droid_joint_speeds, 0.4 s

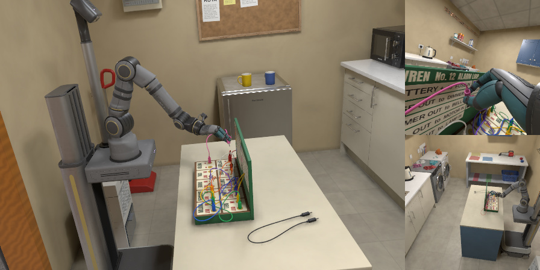R joints 24 14 13 133 33 -46 13, 528 -153 202, 72 -9 -69, 36 -79 49, 2, tips 13 29 104, 15 48 106, 6 38 52. Torso joints 544. Base. Camera 452 -1464 756, -2 93 -37, 100 -2 -9

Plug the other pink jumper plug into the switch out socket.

[0.14, 0.56, -0.02, -0.53, 0.87, 0.18, 0.15, 1.00, 0.000, 0.000, 0.000, 0.000, 0.000, 0.000, 0.000, 0.000, 0.000, 0.002, 0.000, 0.000, 0.000]
